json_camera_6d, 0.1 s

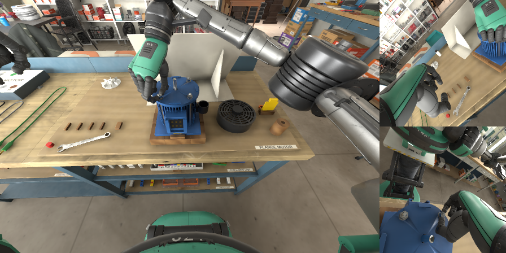R -88 -81 361, -1 63 78, -44 70 -57, 3, tips 18 33 107, 18 59 109, 6 43 75, -10 40 66, -21 39 60. L -338 -88 241, 0 62 78, -15 77 -62, 11, tips 17 -28 107, 18 -66 108, 6 -43 74, -10 -40 66, -22 -39 59. Base. Head -2 43. Camera 410, 1 -63 -78
{"right": {"position": [-0.088, -0.081, 0.361], "rotation": [0.898, 0.350, -0.266, -0.439, 0.697, -0.567], "gripper": 0.003, "thumb": [0.018, 0.033, 0.107], "index": [0.018, 0.059, 0.109], "middle": [0.006, 0.043, 0.075], "ring": [-0.010, 0.040, 0.066], "little": [-0.021, 0.039, 0.060]}, "left": {"position": [-0.338, -0.088, 0.241], "rotation": [0.989, 0.116, -0.091, -0.148, 0.772, -0.618], "gripper": 0.011, "thumb": [0.017, -0.028, 0.107], "index": [0.018, -0.066, 0.108], "middle": [0.006, -0.043, 0.074], "ring": [-0.010, -0.040, 0.066], "little": [-0.022, -0.039, 0.059]}, "base": [0.000, 0.000, 0.000], "head": [-0.034, 0.749]}

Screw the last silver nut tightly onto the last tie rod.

{"right": {"position": [-0.087, -0.082, 0.362], "rotation": [0.787, 0.488, -0.378, -0.617, 0.609, -0.498], "gripper": 0.000, "thumb": [0.018, 0.033, 0.106], "index": [0.019, 0.055, 0.107], "middle": [0.006, 0.043, 0.074], "ring": [-0.010, 0.040, 0.065], "little": [-0.021, 0.039, 0.060]}, "left": {"position": [-0.338, -0.088, 0.241], "rotation": [0.989, 0.117, -0.091, -0.148, 0.772, -0.618], "gripper": 0.011, "thumb": [0.017, -0.028, 0.107], "index": [0.018, -0.065, 0.108], "middle": [0.006, -0.043, 0.074], "ring": [-0.010, -0.040, 0.066], "little": [-0.021, -0.039, 0.059]}, "base": [0.000, 0.000, 0.000], "head": [-0.033, 0.749]}
